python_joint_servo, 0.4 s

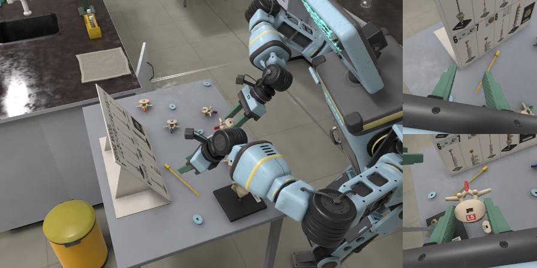R joints 148 21 -104 123 73 -77 -81, 478 -32 246, 67 6 -74, 11 -99 1, 45. L joints 127 38 -95 98 -103 54 35, 633 108 215, 57 -36 -74, -53 -85 0, 43. Torso joints 421. Base. Camera 633 898 1057, -5 -74 -67, -100 8 -2
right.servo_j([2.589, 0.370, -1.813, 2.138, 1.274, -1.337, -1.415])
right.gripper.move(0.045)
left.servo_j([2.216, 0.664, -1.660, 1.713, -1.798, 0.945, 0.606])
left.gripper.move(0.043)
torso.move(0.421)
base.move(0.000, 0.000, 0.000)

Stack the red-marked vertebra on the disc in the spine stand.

right.servo_j([2.644, 0.338, -1.712, 2.031, 1.399, -1.256, -1.666])
right.gripper.move(0.036)
left.servo_j([2.032, 0.809, -1.665, 1.689, -1.587, 0.753, 0.034])
